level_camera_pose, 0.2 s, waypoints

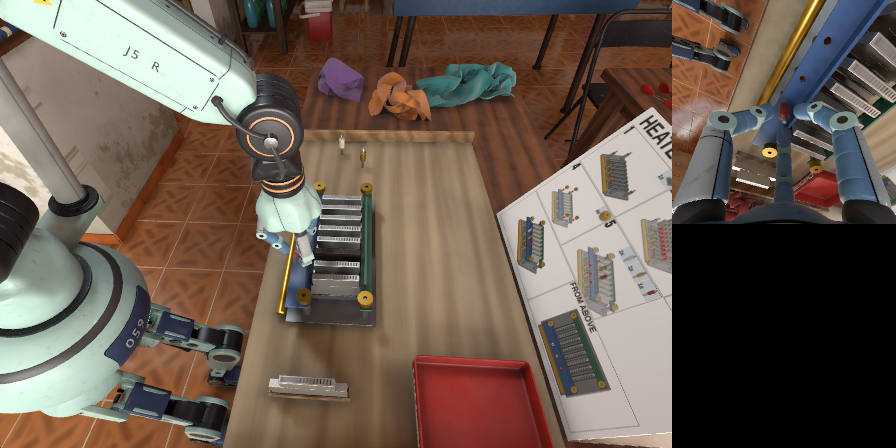R -81 461 330, 0 100 0, 100 0 -6, 26, tips 0 -21 147, 19 11 146, -18 11 147. Base. Camera 566, -3 77 64, 100 3 0
R480615332500600500600500494026t500500500i500500500m500500500 B500500500

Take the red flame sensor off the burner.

R480618333500600500600500494026
